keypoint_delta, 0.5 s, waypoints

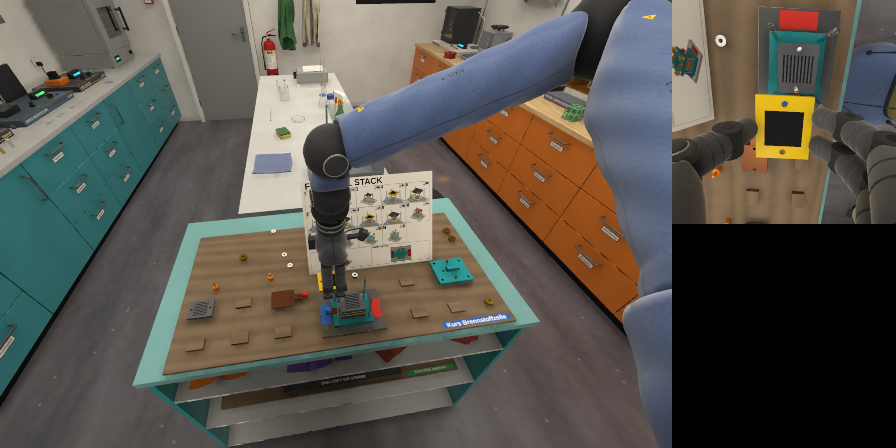R -13 584 440, -1 100 2, 14 2 -99, 51, tips 0 -37 177, 15 36 179, -15 36 178. Base. Head -4 42. Camera 755, 0 67 74, 100 0 0

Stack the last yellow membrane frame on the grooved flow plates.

R554512495505501485500500513t500510497i500492499m500492499 B500500500 E499500
